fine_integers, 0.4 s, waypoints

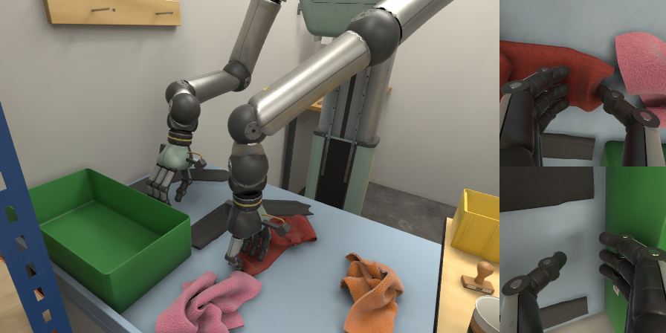R 533 -252 74, 28 0 -96, 96 0 28, 40, tips 0 -29 145, 23 28 146, 0 28 146, -23 28 146. L 548 -2 22, -4 1 -100, 100 -3 -4, 32, tips 0 26 145, 23 -24 147, 0 -24 147, -23 -24 147. Base. Camera 995 272 506, -76 -47 -44, -55 83 5
53301,-25228,7351,20734,20642,2953,3967,0,-2938,14487,2303,2795,14632,0,2799,14630,-2303,2792,14643,54834,-226,2195,-22324,-21650,367,3219,0,2558,14515,2303,-2394,14664,0,-2432,14685,-2303,-2380,14669,0,0,0

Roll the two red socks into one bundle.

53297,-25246,7351,20730,20637,2961,4021,0,-2980,14495,2303,2826,14612,0,2830,14611,-2303,2824,14623,54838,-274,1848,-22323,-21643,364,3257,0,2549,14523,2303,-2384,14699,0,-2503,14686,-2303,-2439,14670,9,5,1
